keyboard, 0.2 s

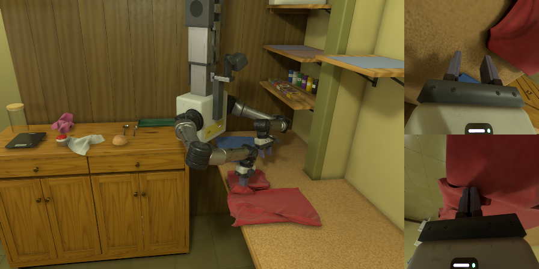R 227 831 1322, -9 99 -7, 80 12 59, 3. L 377 767 1537, 18 98 -11, -87 10 -49, 40. Base. Camera 891, 1 39 92, 100 -2 0

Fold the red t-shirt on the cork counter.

R> a2 r9 s4 i1 q2 x2
